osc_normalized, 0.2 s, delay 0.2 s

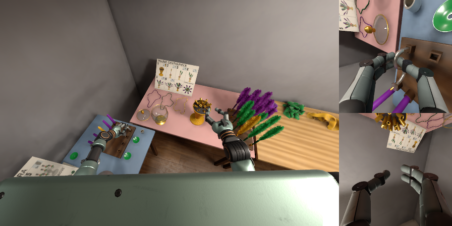R 452 -242 1176, 96 8 -25, -12 98 -17, 23, tips 0 -20 145, 12 20 147, -12 20 147. L 522 343 852, 66 -25 -71, -69 18 -70, 3, tips 0 11 145, 12 -8 146, -12 -10 146. Base. Camera 122 -1 1683, 54 -1 -84, -2 -100 0

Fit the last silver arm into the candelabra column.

[0.000, 0.000, 0.000, 0.000, 0.000, 0.000, 0.62, 0.000, 0.000, 0.000, 0.000, 0.000, 0.000, 0.000, 0.000, 0.000, 0.003, 0.023, 0.239, 0.132, -0.062, -0.187, 1.00, 0.000, 0.000, 0.000, 0.000, 0.000, 0.000, 0.000, 0.000, 0.000, 0.000, 0.000, 0.000]
